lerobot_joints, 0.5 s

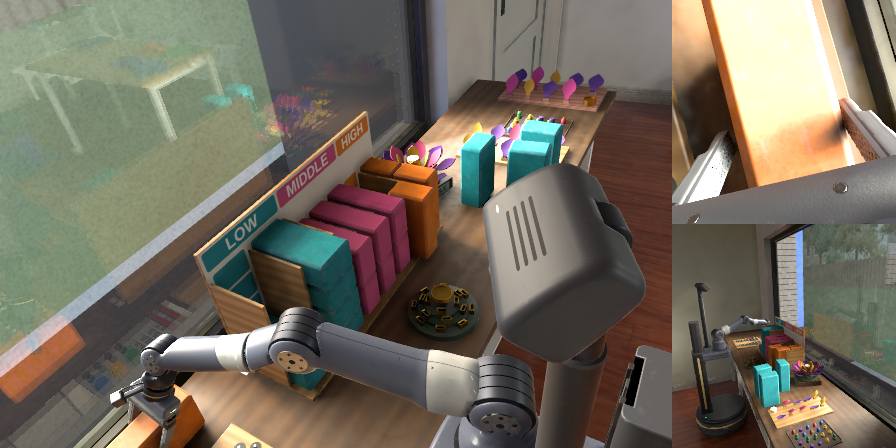R joints -20 78 22 21 60 100, 746 325 100, 22 41 -88, 97 -2 24, 91. Torso joints 576. Base. Camera -92 531 1094, 52 -61 -60, -82 -54 -16
{"j1.pos": -20.0, "j2.pos": 78.1, "j3.pos": 22.1, "j4.pos": 21.3, "j5.pos": 59.8, "j6.pos": 100.4, "grip.pos": 83, "t1.pos": 575.8, "forward.pos": 0.0, "left.pos": 0.0, "turn_left.pos": 0.0}

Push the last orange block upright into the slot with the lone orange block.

{"j1.pos": -20.6, "j2.pos": 73.3, "j3.pos": 31.4, "j4.pos": 22.1, "j5.pos": 55.5, "j6.pos": 99.1, "grip.pos": 75, "t1.pos": 575.7, "forward.pos": -0.1, "left.pos": -0.2, "turn_left.pos": 0.0}
